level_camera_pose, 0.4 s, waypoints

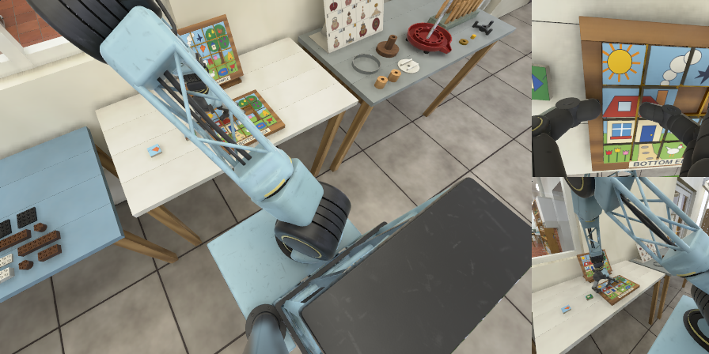R -219 772 666, 10 99 2, 84 -10 53, 47, tips 0 -36 158, 30 122 160, 0 34 160, -30 124 158. Camera 804, 0 89 46, 100 0 0
R445693416510599502584490553047t500500500i500500500m500500500r500500500

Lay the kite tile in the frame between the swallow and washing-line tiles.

R435688411508600504568492572047t500499500i500503497r500501500
